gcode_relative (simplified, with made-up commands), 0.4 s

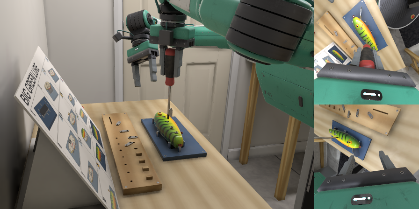R 513 -240 111, 0 49 -87, 50 -75 -43, 70. L 489 -52 188, 0 0 -100, -72 70 0, 29. Base. Camera 747 725 387, -26 -90 -34, -96 27 3

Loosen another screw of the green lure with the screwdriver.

T2 G91 G1 X0.3 Y-8.4 Z-5.8 A0.2 B-0.1 C-49.9 S18.7
